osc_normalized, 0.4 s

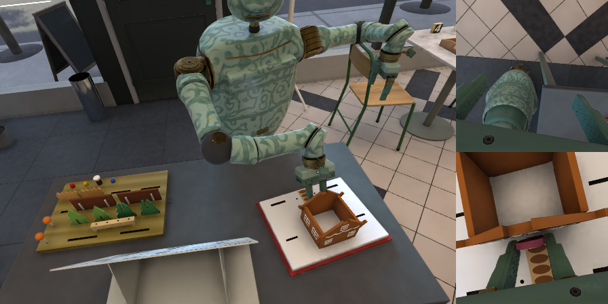R 522 -25 55, 41 -7 -91, -16 -99 0, 34. L 298 433 200, 0 0 -100, 88 -48 0, 110. Base. Camera 869 -467 763, -67 28 -69, 45 89 -7

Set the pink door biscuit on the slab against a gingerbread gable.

[0.000, -0.005, -0.085, 0.021, 0.024, 0.001, 0.41, 0.000, 0.000, 0.000, 0.000, 0.000, 0.000, -1.00, 0.000, 0.000, 0.000]
